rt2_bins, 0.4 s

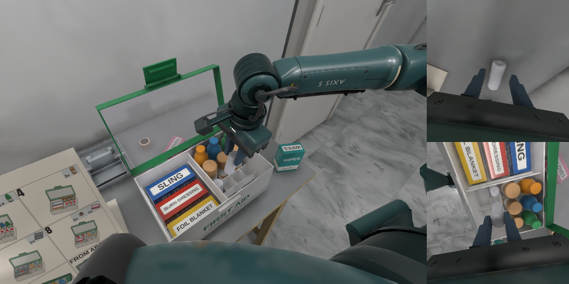R 367 -192 178, 11 4 -99, 96 25 12, 25. L 452 629 48, 22 -12 -97, 80 59 12, 48. Base. Head -22 47. Camera 102 -30 553, 63 -26 -73, -38 -92 0

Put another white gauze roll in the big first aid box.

0 128 128 84 128 128 128 210 128 128 108 130 127 128 145 128 128 128 128 128
